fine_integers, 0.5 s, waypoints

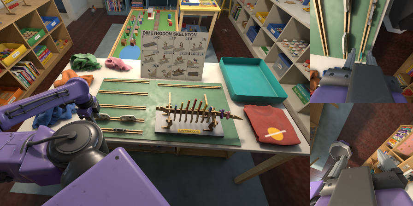R 416 -568 379, 0 0 -100, 0 -100 0, 94. L 151 528 91, 0 -1 -100, -72 -70 1, 35. Base. Head 47 50. Camera 101 57 676, 43 47 -77, 74 -68 0
41551,-56835,37947,31416,-2,6,9400,15117,52769,9071,28853,-12180,26,3474,0,0,0,8269,8775

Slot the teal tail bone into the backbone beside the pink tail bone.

41558,-56849,37929,31413,-8,-6,9400,12585,54293,3361,28876,-12427,-65,3474,-3,0,1,8256,8770
